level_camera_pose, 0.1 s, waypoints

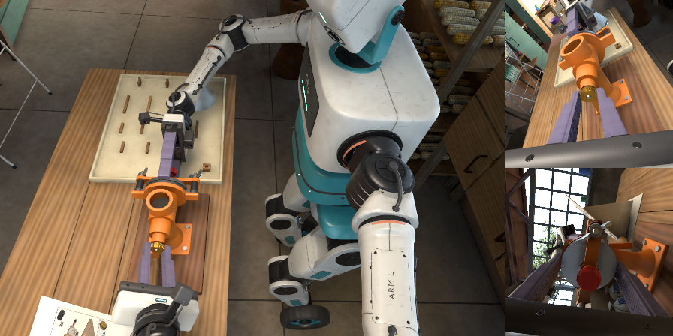R -147 676 441, 0 0 -100, -1 100 0, 88. L -147 676 286, -21 46 86, 92 40 1, 27. Base. Camera 835, 5 80 60, 100 -6 0
R463669360500500400499600500088 L463669322479546586592540501027 B500500500

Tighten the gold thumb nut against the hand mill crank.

R463669360500500400500600500078 L463669321462533586565576500000
